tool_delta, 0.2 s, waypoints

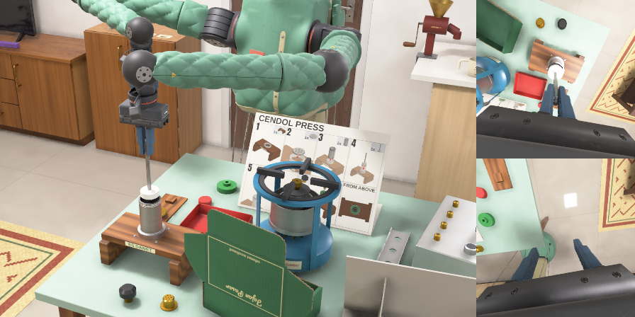R -307 719 1894, 1 100 0, -96 1 30, 69. L -218 657 1331, 1 100 0, -95 1 30, 9. Base. Camera 992, 1 45 89, 100 -1 0

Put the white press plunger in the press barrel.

R500500500500500500500 L501499531499500500492 B500500500
